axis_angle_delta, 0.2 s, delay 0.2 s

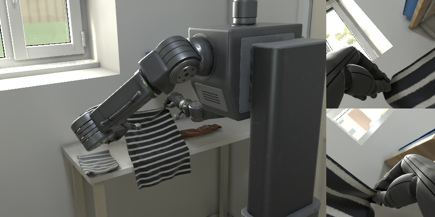R 629 -102 985, 84 6 -53, 53 4 85, 0, tips 10 36 104, 17 40 105, 1 40 107, -10 38 102, -23 40 92. L 630 131 985, 79 -32 -53, -49 20 -85, 0, tips 14 -36 105, 18 -42 106, 6 -39 106, -11 -38 102, -23 -39 92. Base. Camera -655 707 1420, 82 -50 -29, -53 -85 -3

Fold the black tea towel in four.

right position: 3.9 -0.1 -1.3; rotation: -0.17 0.75 0.64 1.1; thumb: 0.5 2.2 -1.0; index: -0.2 -1.3 -0.6; middle: 0.2 -0.9 -0.5; ring: 0.0 0.0 0.0; little: 0.0 0.1 0.0
left position: 3.9 0.0 -1.3; rotation: 0.59 0.80 -0.09 0.7; thumb: 0.1 -2.3 -1.0; index: -0.2 1.4 -0.6; middle: -0.3 0.7 -0.4; ring: 0.0 -0.1 0.0; little: 0.0 0.0 0.0
base: 0.0 0.0 0.0
